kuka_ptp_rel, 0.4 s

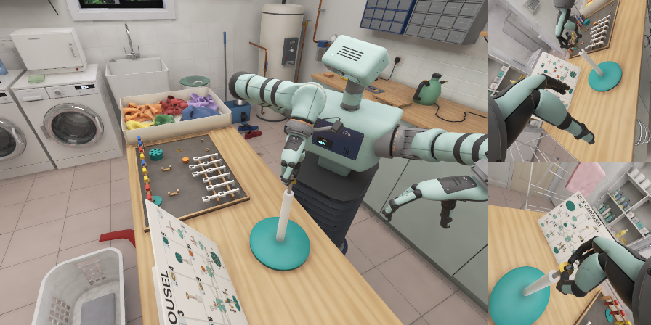R joints 121 40 -72 92 110 -100 109, 524 41 264, 1 10 -99, 100 9 2, 10, tips 14 23 91, 15 54 92, 5 37 53. L joints -55 134 91 74 164 -96 -9, 503 295 308, 1 1 -100, -47 88 0, 81, tips 13 10 103, 18 -89 104, 3 -90 105. Torso joints 201. Base. Camera 935 231 647, -61 -51 -60, -66 75 2

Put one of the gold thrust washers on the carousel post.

R: PTP_REL {A1 -2.66, A2 0.00, A3 -1.20, A4 2.97, A5 -3.79, A6 2.10, A7 1.73}
R: GRIP(0.0)
